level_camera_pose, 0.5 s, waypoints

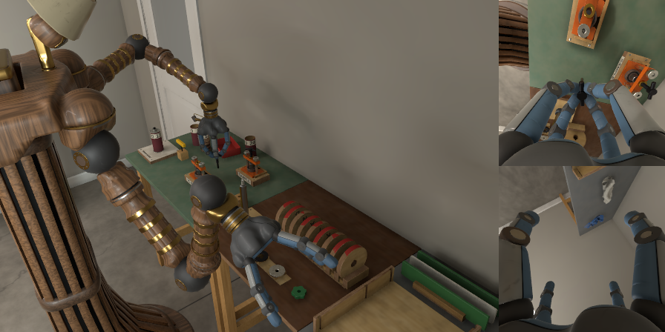R 55 700 670, 66 57 -49, 55 -81 -21, 195, tips 0 -110 179, 109 0 179, 0 109 179, -109 0 179. L -213 916 1678, 1 100 -1, -9 1 100, 14, tips 0 17 179, 16 -1 180, 0 -17 178, -17 1 179. Base. Camera 1131, -4 51 86, 100 7 0
R514675417566557451555419479195t500500500i500500500m500500500r500500500 L447729669501600499491501600014t500500500i500500500m500500500r500500500 B500500500

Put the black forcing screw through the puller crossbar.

R514675418566557451555419479195 L423729694500600499469501595000t500485491i476503485m500520488r523498486
